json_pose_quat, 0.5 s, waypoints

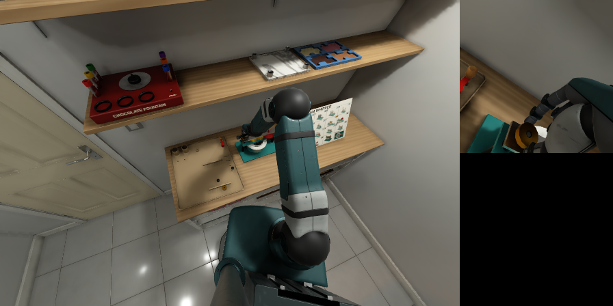R 623 190 178, 0 0 -100, 96 30 0, 7, tips 6 32 124, 24 64 126, 7 44 70. Base. Head 10 58. Camera 9 185 963, 52 9 -85, 17 -99 0
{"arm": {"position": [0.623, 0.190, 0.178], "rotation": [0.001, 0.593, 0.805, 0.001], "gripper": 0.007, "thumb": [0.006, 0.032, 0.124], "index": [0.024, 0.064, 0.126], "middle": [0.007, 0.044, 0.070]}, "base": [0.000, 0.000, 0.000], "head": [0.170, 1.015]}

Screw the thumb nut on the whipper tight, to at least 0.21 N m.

{"arm": {"position": [0.622, 0.190, 0.178], "rotation": [0.000, 0.592, 0.806, 0.001], "gripper": 0.000, "thumb": [0.019, 0.037, 0.121], "index": [0.016, 0.058, 0.123]}, "base": [0.000, 0.000, 0.001], "head": [0.172, 1.015]}
